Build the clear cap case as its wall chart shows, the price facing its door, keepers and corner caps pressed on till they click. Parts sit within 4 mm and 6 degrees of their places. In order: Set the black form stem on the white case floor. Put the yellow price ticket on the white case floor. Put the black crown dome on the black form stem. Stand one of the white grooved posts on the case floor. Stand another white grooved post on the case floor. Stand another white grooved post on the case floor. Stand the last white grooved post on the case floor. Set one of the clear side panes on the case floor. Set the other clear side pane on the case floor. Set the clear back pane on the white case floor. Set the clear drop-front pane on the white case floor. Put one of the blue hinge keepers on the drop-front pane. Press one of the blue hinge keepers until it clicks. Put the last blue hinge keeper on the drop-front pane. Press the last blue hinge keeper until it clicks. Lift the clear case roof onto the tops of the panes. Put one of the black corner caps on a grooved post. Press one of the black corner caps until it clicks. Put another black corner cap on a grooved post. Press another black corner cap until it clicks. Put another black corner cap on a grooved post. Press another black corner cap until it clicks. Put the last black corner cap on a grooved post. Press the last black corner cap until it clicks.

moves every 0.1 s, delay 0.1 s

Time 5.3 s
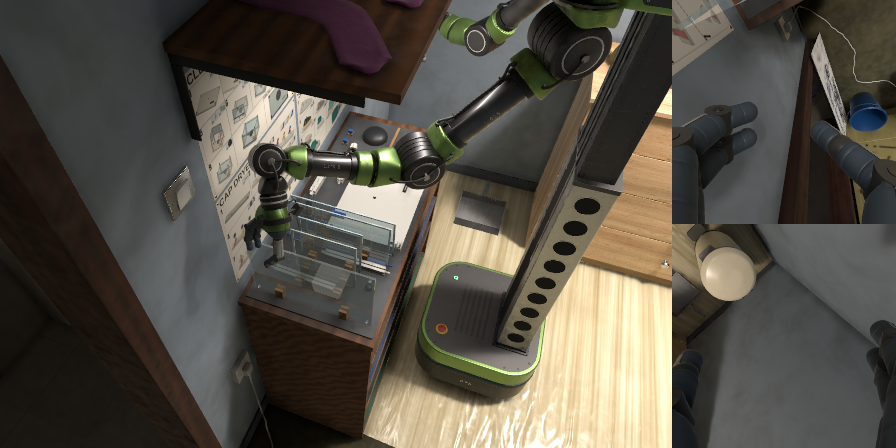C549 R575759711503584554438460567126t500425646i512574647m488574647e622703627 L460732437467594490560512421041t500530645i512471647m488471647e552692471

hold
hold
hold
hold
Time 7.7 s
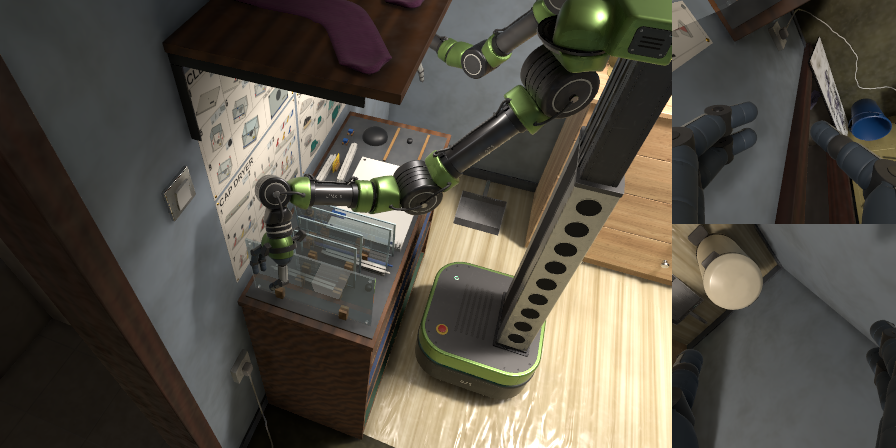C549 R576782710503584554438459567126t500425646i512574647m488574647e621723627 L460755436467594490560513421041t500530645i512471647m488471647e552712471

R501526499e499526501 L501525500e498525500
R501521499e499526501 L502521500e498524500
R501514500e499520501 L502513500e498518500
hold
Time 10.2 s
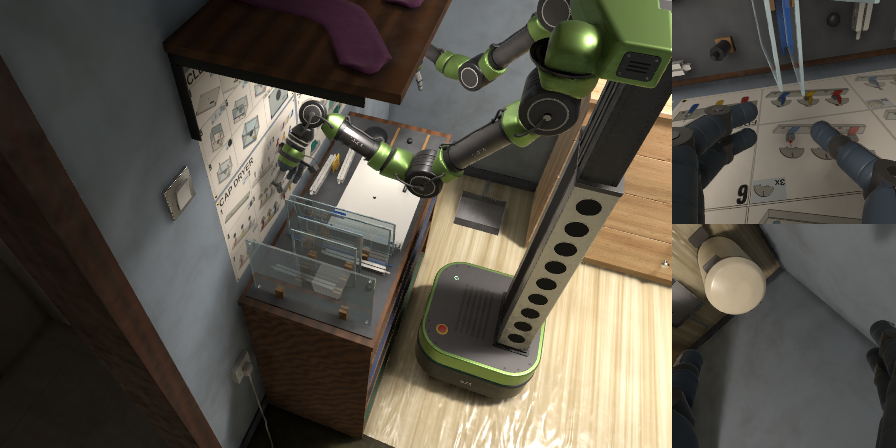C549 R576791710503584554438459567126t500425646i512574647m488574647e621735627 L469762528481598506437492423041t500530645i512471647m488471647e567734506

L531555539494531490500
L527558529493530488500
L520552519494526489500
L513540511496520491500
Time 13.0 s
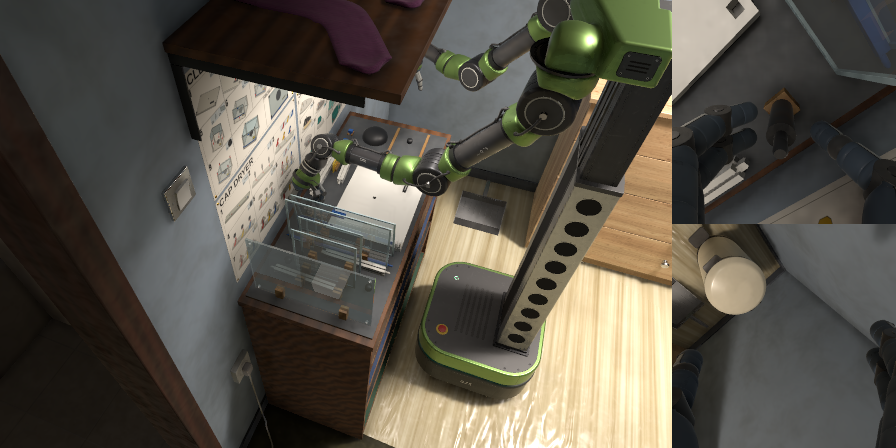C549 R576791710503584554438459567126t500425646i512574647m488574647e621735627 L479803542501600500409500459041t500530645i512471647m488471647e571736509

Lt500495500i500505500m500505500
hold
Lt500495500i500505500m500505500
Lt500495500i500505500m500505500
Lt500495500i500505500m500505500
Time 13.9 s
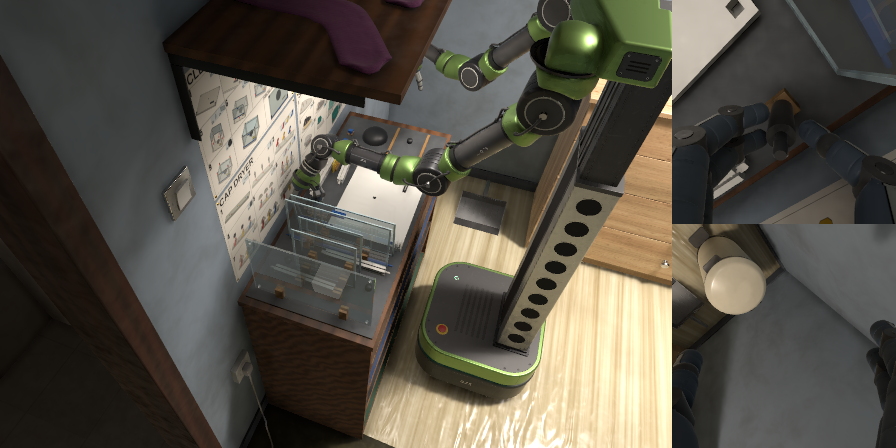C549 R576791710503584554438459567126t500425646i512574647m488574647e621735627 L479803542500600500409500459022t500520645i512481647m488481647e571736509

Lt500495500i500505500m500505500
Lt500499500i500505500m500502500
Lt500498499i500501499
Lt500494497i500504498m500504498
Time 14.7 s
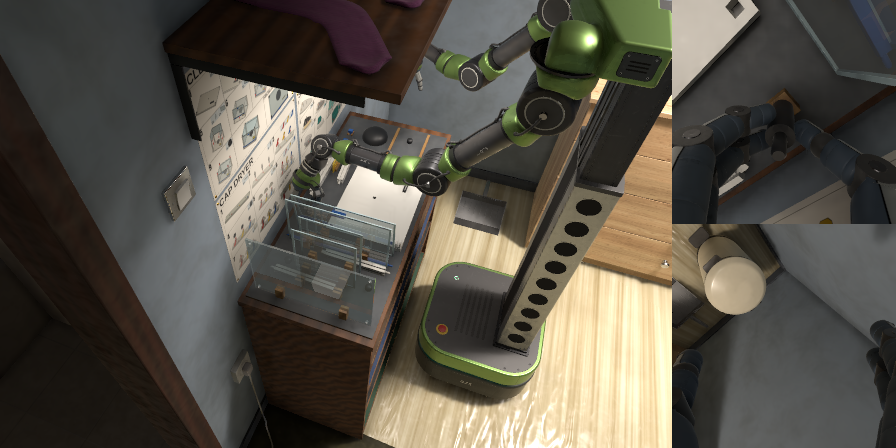C549 R576791710503584554438459567126t500425646i512574647m488574647e621735627 L479804542501600500409500459013t500515645i512485646m488485646e571736509

L501489499
L503478500
L515470504
L531470509500499500500
L551478515
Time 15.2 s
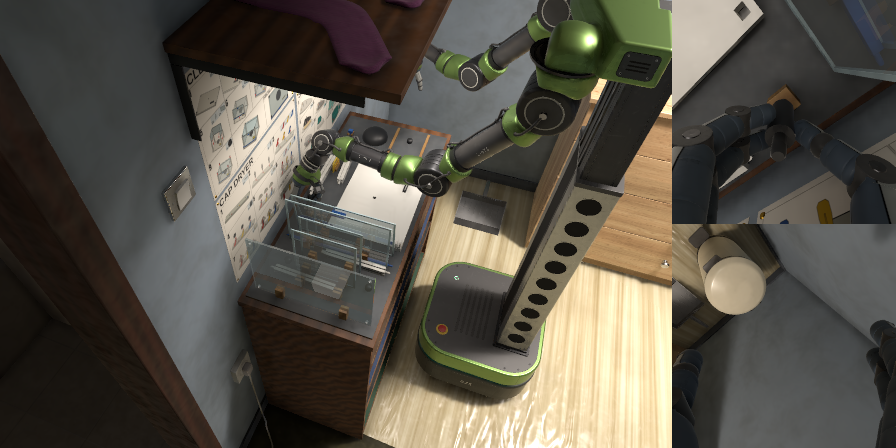C549 R576791710503584554438459567126t500425646i512574647m488574647e621735627 L480798543500600500409500459013t500515645i512485646m488485646e573737508

L564487519500499499500
L572494520
L574497520501500498500
L575499520
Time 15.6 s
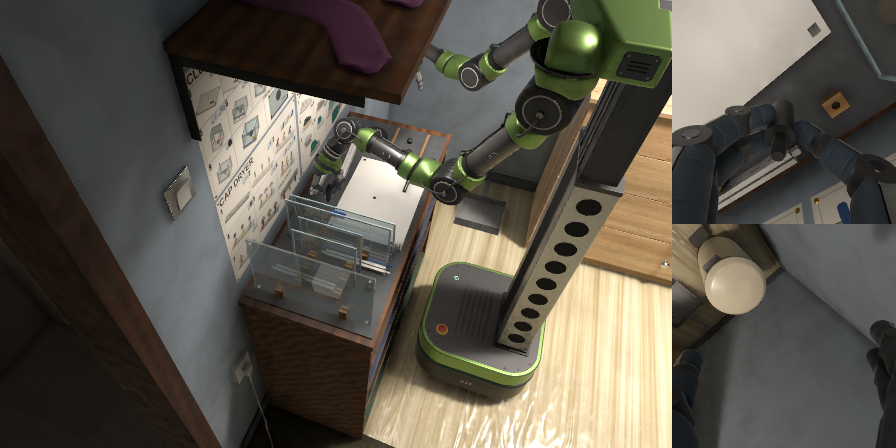C549 R576791710503584554438459567126t500425646i512574647m488574647e621735627 L499792549500600500409500458013t500515645i512485646m488485646e586744506

L574500519
L569502518501501499500
L561504515
L543511510
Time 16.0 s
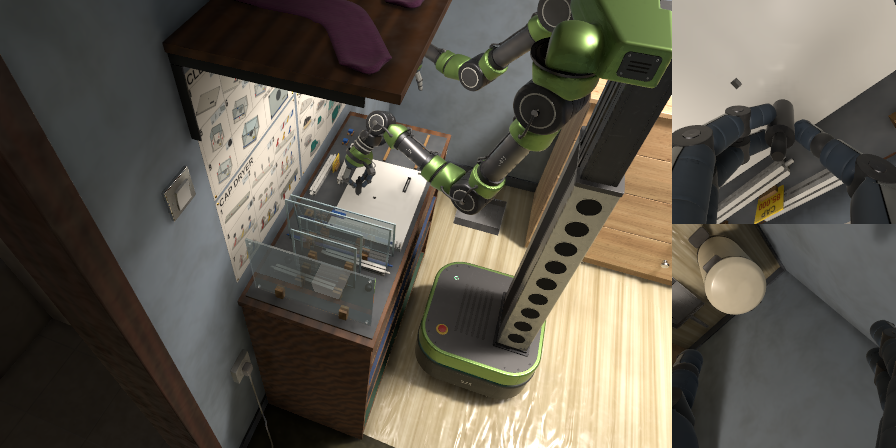C549 R576791710503584554438459567126t500425646i512574647m488574647e621735627 L524792556501600501409501459013t500515645i512485646m488485646e600749502

L525517505
L510516502
hold
hold
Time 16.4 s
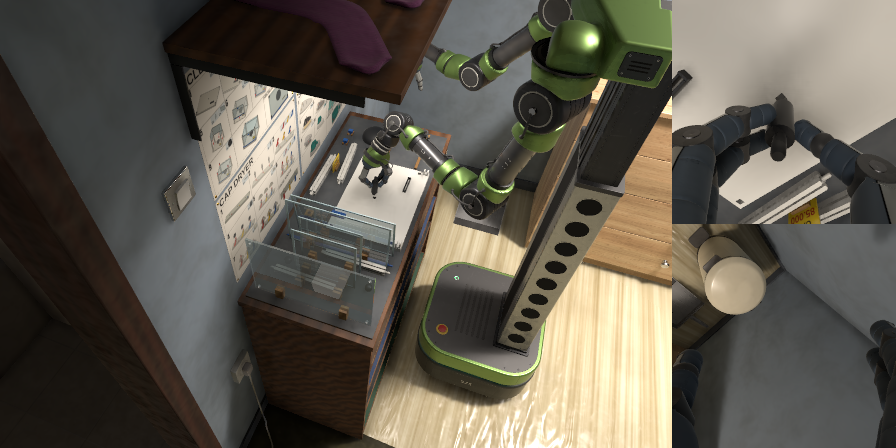C549 R576791710503584554438459567126t500425646i512574647m488574647e621735627 L535797559501600501409502459013t500515645i512485646m488485646e605750499

hold
hold
L501500498
L501503498
L501505499
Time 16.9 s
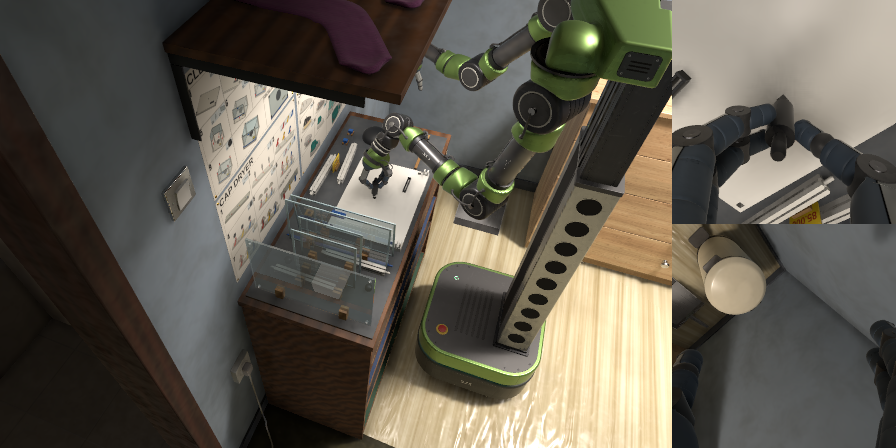C549 R576791710503584554438459567126t500425646i512574647m488574647e621735627 L535798559502600501409502459013t500515645i512485646m488485646e605750499

L501506499
L501506499
L501506499
L501507499
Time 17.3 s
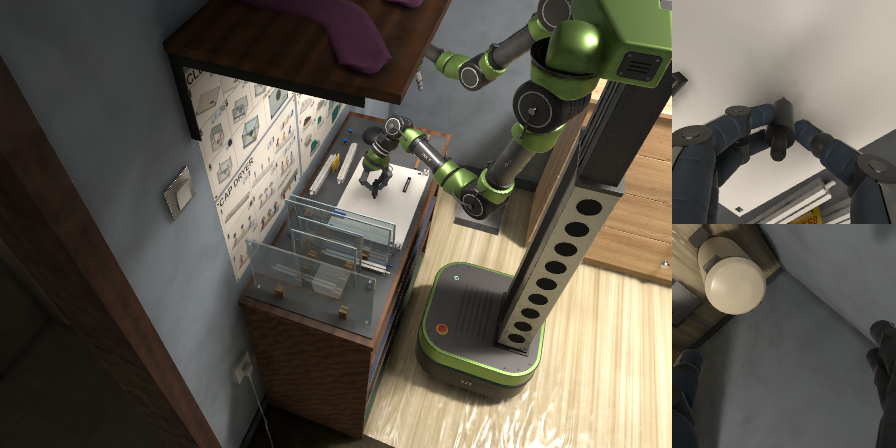C549 R576791710503584554438459567126t500425646i512574647m488574647e621735627 L535800559502600501409502459013t500515645i512485646m488485646e605750499

L500506499
L500506499
L500506499
L501505499
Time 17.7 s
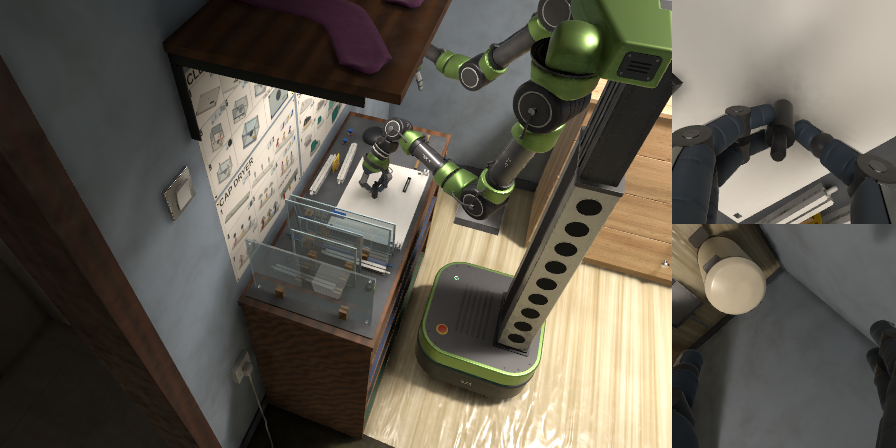C549 R576791710503584554438459567126t500425646i512574647m488574647e621735627 L535802559502600501409502459013t500515645i512485646m488485646e606750499

L501503499
hold
hold
hold
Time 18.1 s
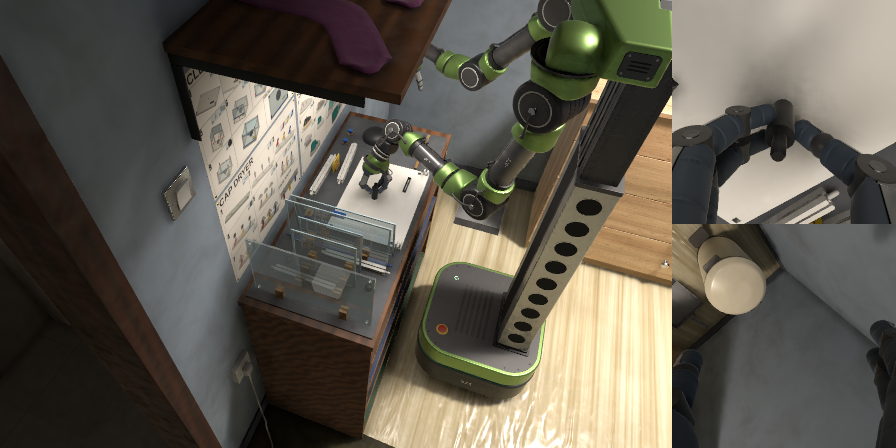C549 R576791710503584554438459567126t500425646i512574647m488574647e621735627 L535803559502600501409502459013t500515645i512485646m488485646e606750499

Lt500496499i500503499m500504499
Lt500501500i500501500m500501500
Lt500502500i500499500m500498500
Lt500503500i500497500m500497500
Lt500503500i500496500m500496500
Lt500508500i500491500m500492500
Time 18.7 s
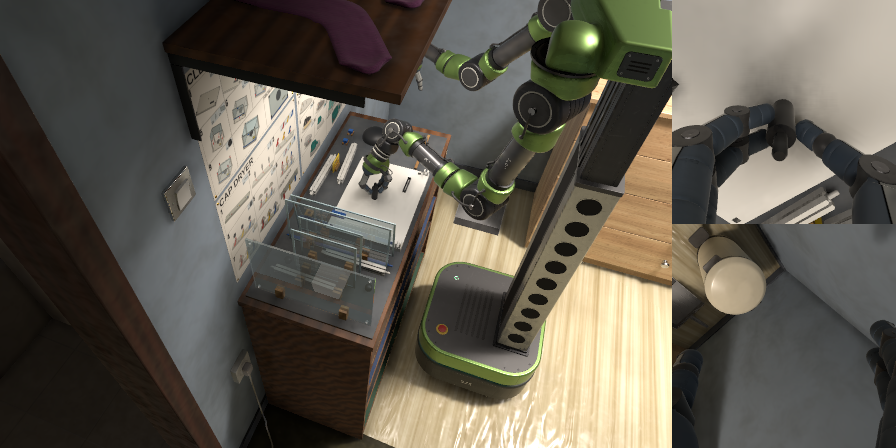C549 R576791710503584554438459567126t500425646i512574647m488574647e621735627 L535803559502600501409502459016t500517645i512484646m488483647e606750499

Lt500510500i500489500m500490500
Lt500509500
hold
hold
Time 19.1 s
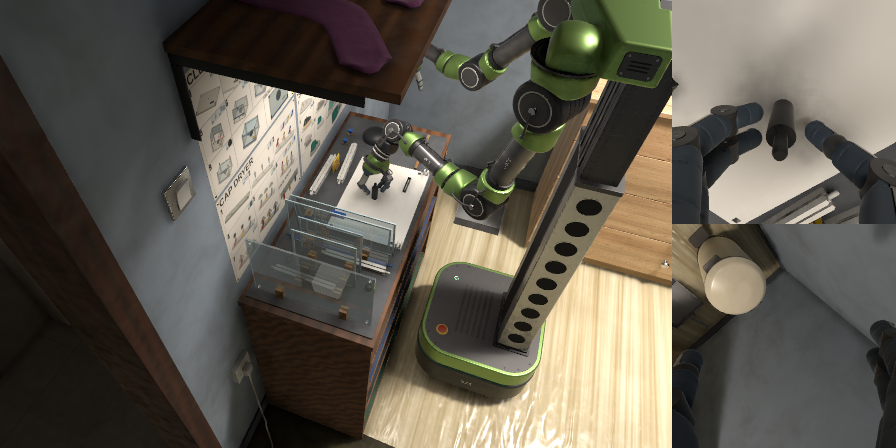C549 R576791710503584554438459567126t500425646i512574647m488574647e621735627 L535803559502600501409502459035t500527645i512474646m488474647e606750499

L500495498
L500488498
L500478498
L500469498
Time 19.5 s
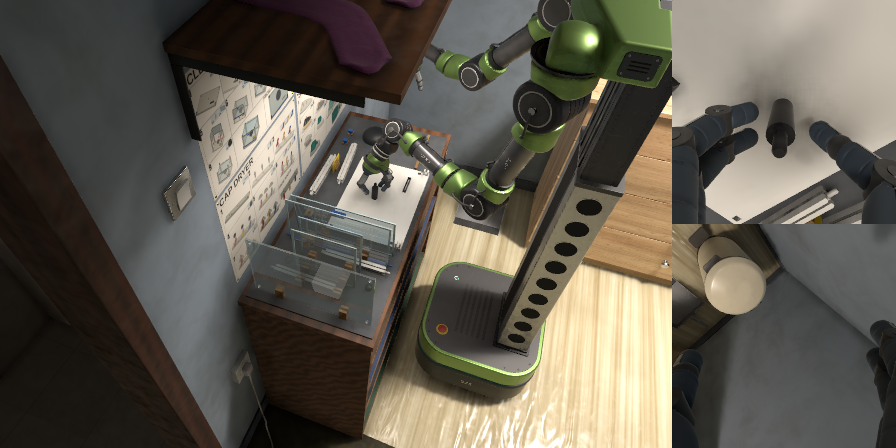C549 R576791710503584554438459567126t500425646i512574647m488574647e621735627 L535802559502600501409502459039t500529645i512472646m488472647e606750499

L500465499
L500468498
L500476498
hold
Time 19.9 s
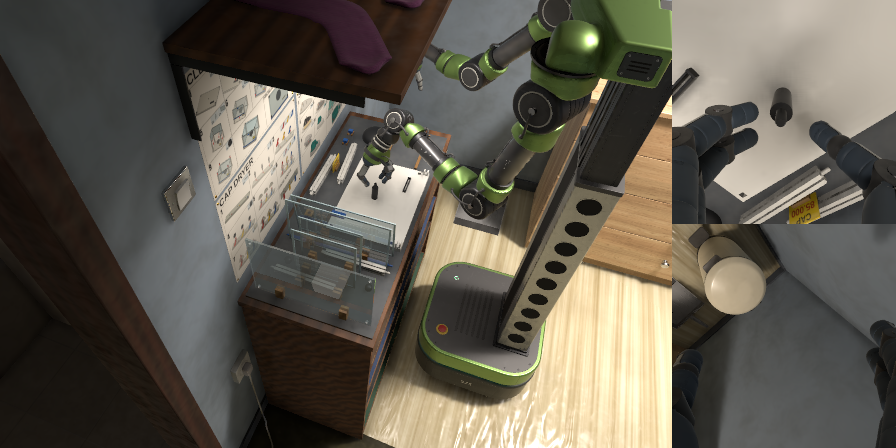C549 R576791710503584554438459567126t500425646i512574647m488574647e621735627 L535791559502600502409502459039t500529645i512472646m488472647e605750500

hold
hold
hold
L497496508500505499500t500492500i500508500m500509500
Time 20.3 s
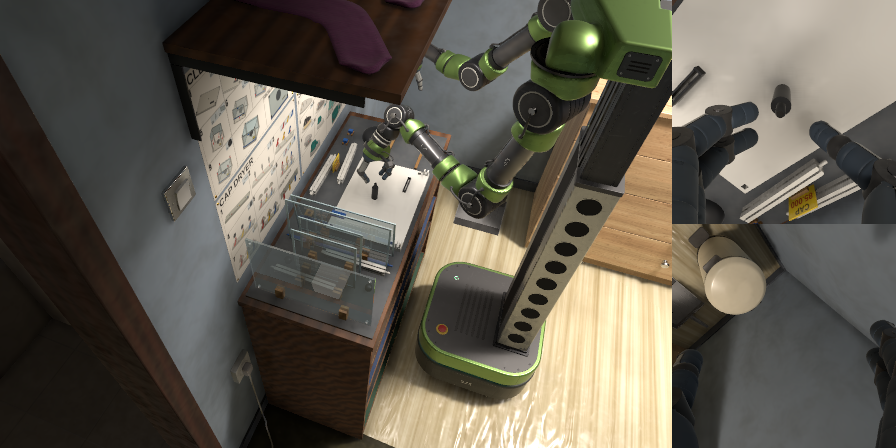C549 R576791710503584554438459567126t500425646i512574647m488574647e621735627 L535789559502600501409502459039t500529645i512472646m488472647e604750500

L492494519500510499500t500489500i500511500m500512500
L482495533500516499500t500489500i500511500
L472499542500521499500t500497499i500502499m500503499
L464503548500525500500t500498500i500502500m500502500
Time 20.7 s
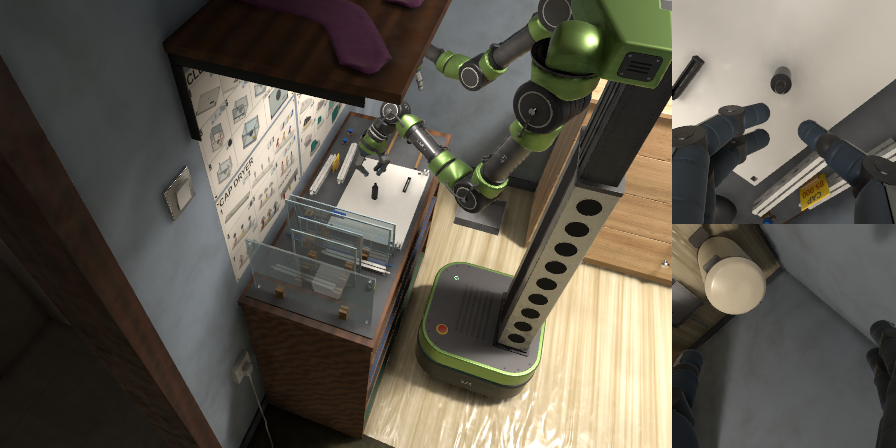C549 R576791710503584554438459567126t500425646i512574647m488574647e621735627 L531787566503600501404503471019t500519645i512482646m488483647e601749504

L459505551501528501500t500498500i500501500m500502500
L457507552501529502500t500494499i500505500m500506499
L457508551501529502500t500499500i500502500m500501500
L459507549501528502500t500499500m500502500
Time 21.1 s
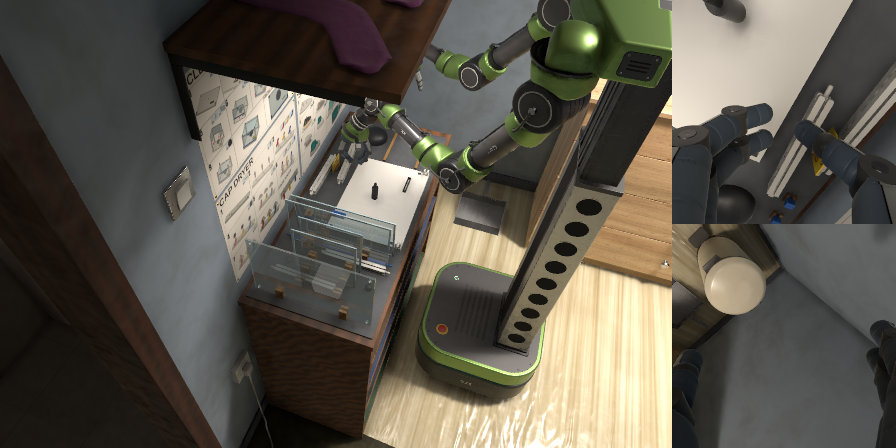C549 R576791710503584554438459567126t500425646i512574647m488574647e621735627 L517790583503600499400503502014t500516645i512484646m488485646e591742516

L462506545502526502500t500502501m500498501
L469504537502521503500
L477503526502515503500
L487501515502509502500m500499500
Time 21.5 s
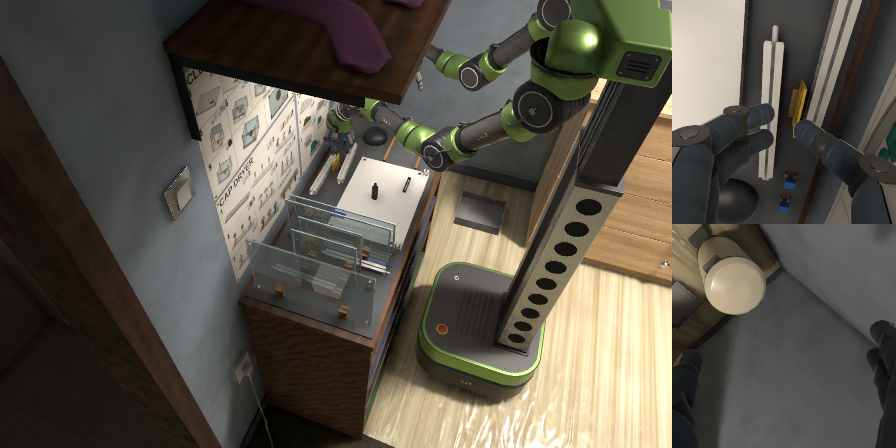C549 R576792710503584554438459567126t500425646i512574647m488574647e621735627 L504792598501600499405502530015t500517645i512484646m488485647e579732528

hold
hold
hold
hold
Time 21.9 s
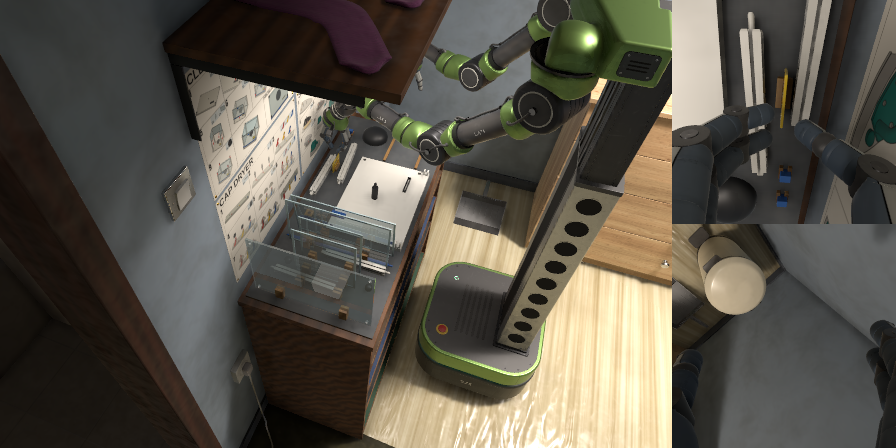C549 R576791710503584554438459567126t500425646i512574647m488574647e621735627 L502792601500600500407500536016t500517645i512484646m488484647e576729530

L501512498
L500523498
L501531498
L500530499
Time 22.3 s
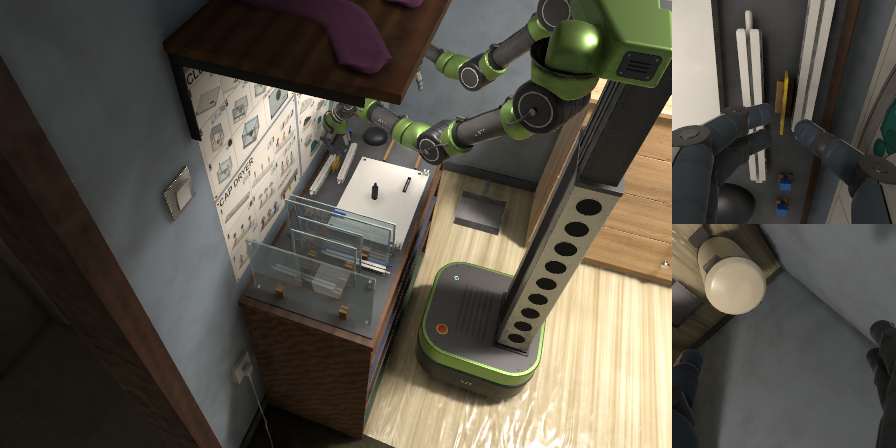C549 R576791710503584554438459567126t500425646i512574647m488574647e621735627 L502797601500600500407500536016t500517645i512484646m488484647e576728530

L501527499
L501522499
L502515498
L501507498
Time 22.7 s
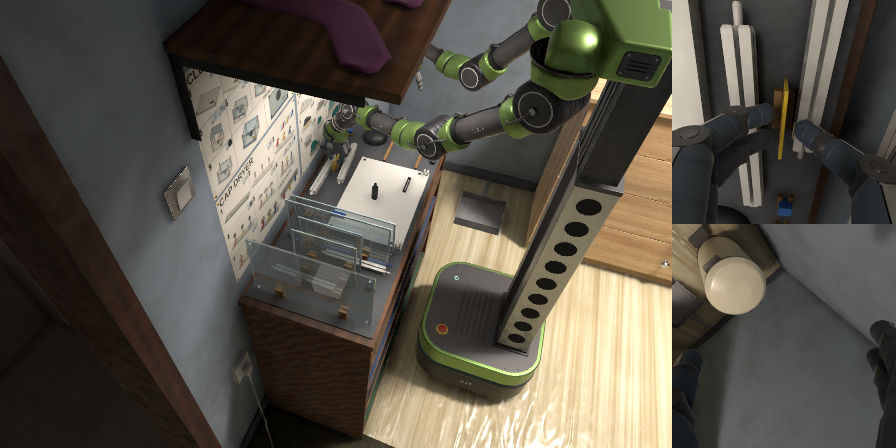C549 R576791710503584554438459567126t500425646i512574647m488574647e621735627 L502806601500600500407500536016t500517645i512484646m488484647e574726533

hold
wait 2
Lt500495500i500504501m500506500
hold
Lt500495500i500504500
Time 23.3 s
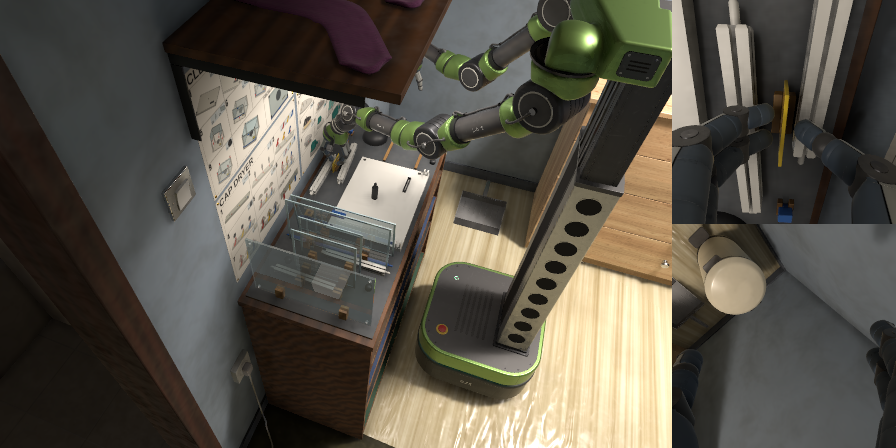C549 R576791710503584554438459567126t500425646i512574647m488574647e621735627 L502808601500600500407500536015t500516645i512484646m488485647e574725533

Lt500495500i500506500m500506500
Lt500495500i500506500m500506500
Lt500495500m500506500
Lt500497500i500506499m500502499
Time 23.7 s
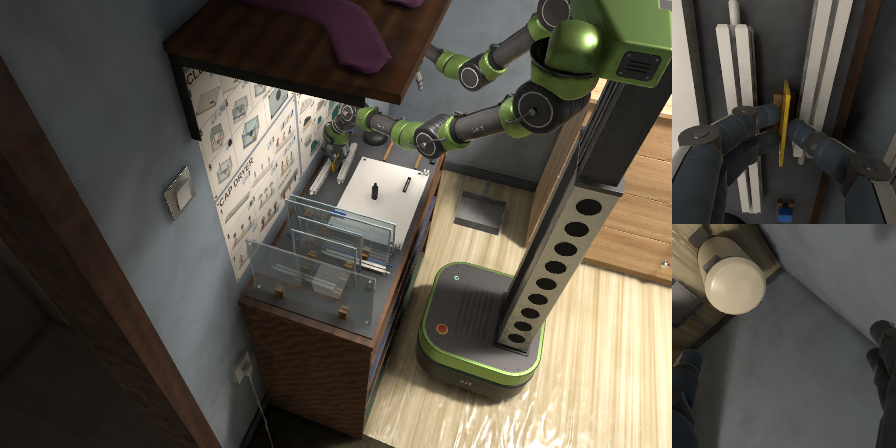C549 R576791710503584554438459567126t500425646i512574647m488574647e621735627 L502808601500600500407500536002t500510646i512490647m488491647e574725533

Lt500497498i500502498m500504498
Lt500494497i500504498m500506497
Lt500491495i500506497m500508496
Lt500492496
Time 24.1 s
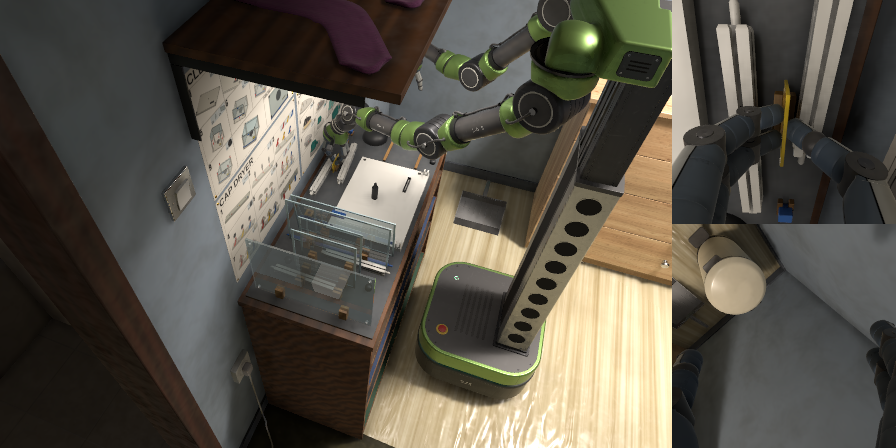C549 R576791710503584554438459567126t500425646i512574647m488574647e621735627 L502808601500600500407500536000t500509645i512492647m488493647e574725533

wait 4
L501498499
hold
hold
L501488498
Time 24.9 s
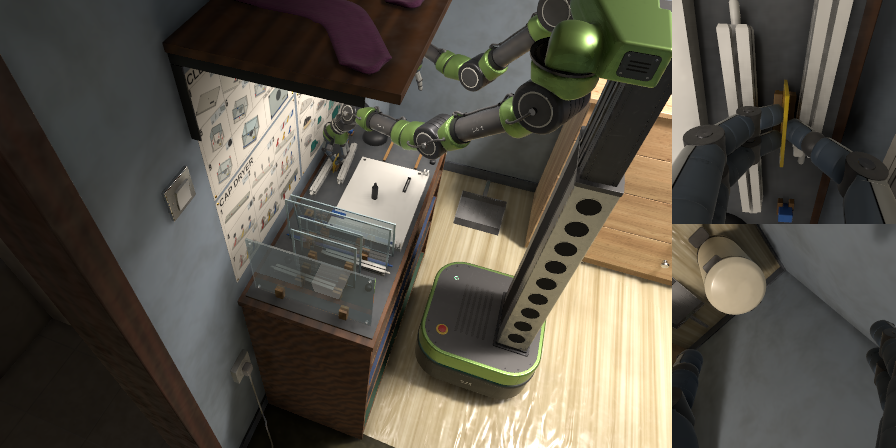C549 R576791710503584554438459567126t500425646i512574647m488574647e621735627 L502807601500600500407500536000t500508645i512492647m488493647e574725533

L503478497
L514468493499500501500
L529466487498500501500
L547472480497500501500
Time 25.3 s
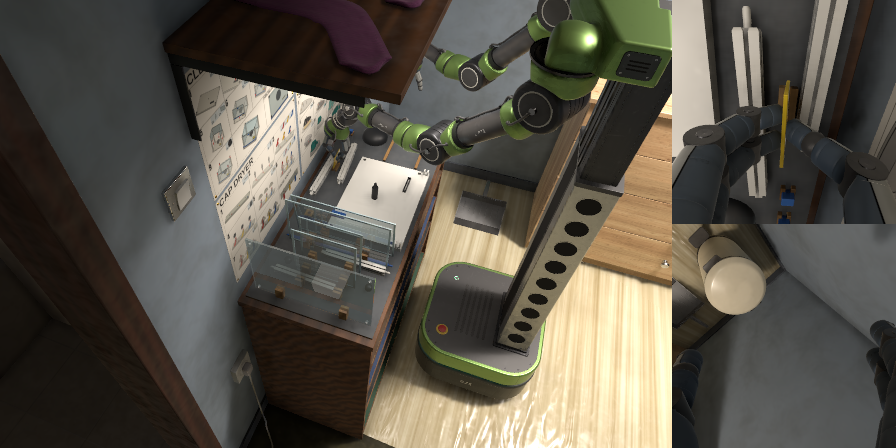C549 R576792710503584554438460567126t500425646i512574647m488574647e621735627 L504800600499600500407500536000t500508645i512492647m488493646e576728531

L560481474
L568490470497500500500
L571494468
L571497467498500500500
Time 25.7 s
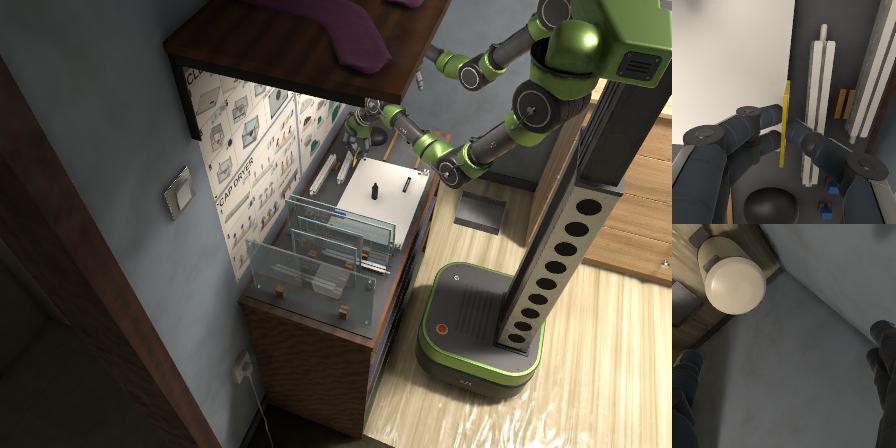C549 R576791710503584554438459567126t500425646i512574647m488574647e621735627 L523794592498600497407499536000t500508645i512492647m488493646e591741520

L570498467498501500500
L570498467498501500500
L569497467498501500500
L563499469498501500500
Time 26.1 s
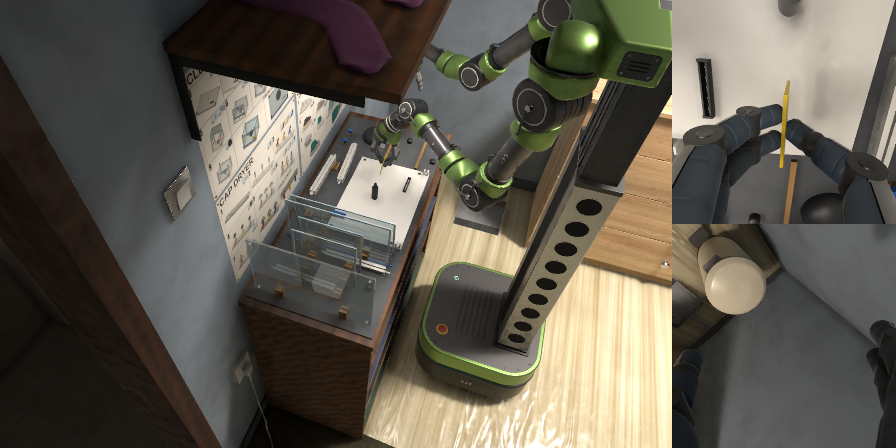C549 R576791710503584554438459567126t500425646i512574647m488574647e621735627 L550793581497600496407499536000t500508645i512492647m488493646e609750501

L554503473498502500500
L537511481
L521517489
L508515495
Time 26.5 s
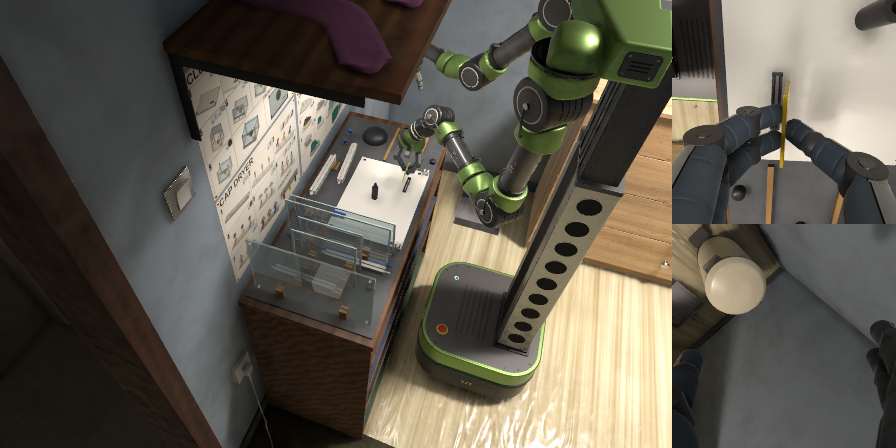C549 R576791710503584554438459567126t500425646i512574647m488574647e621735627 L564795574497600494408499538000t500508645i512492647m488493646e615752491

L503509498
hold
hold
hold
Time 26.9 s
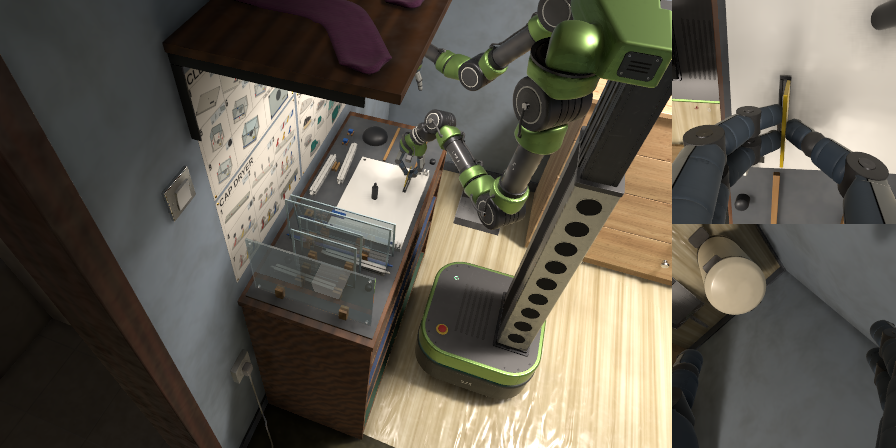C549 R576791710503584554438459567126t500425646i512574647m488574647e621735627 L564798574497600494408500538000t500508645i512492647m488493646e615752491

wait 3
L500500499
hold
hold
L500500499500500498500
L500499500499501496500
